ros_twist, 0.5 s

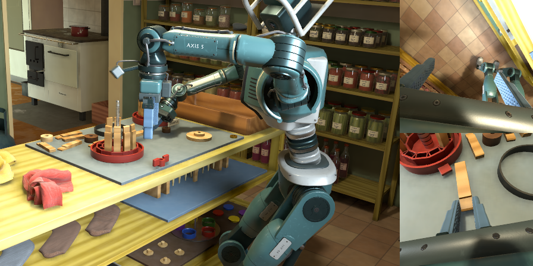R 506 -358 851, 55 53 -65, 73 -68 7, 23. L 410 429 1100, 0 0 -100, 0 -100 0, 110. Base. Camera 286 1582 1446, 0 -96 -29, -100 -2 6

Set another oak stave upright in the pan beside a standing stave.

right_twist: {linear: {x: -0.071, y: 0.106, z: 0.180}, angular: {x: -1.08, y: -0.73, z: 0.88}}
right_gripper: {position: 0.000}
left_twist: {linear: {x: 0.000, y: 0.000, z: 0.000}, angular: {x: 0.00, y: 0.00, z: 0.00}}
left_gripper: {position: 0.110}
cmd_vel: {linear: {x: 0.000, y: 0.000}, angular: {z: 0.000}}
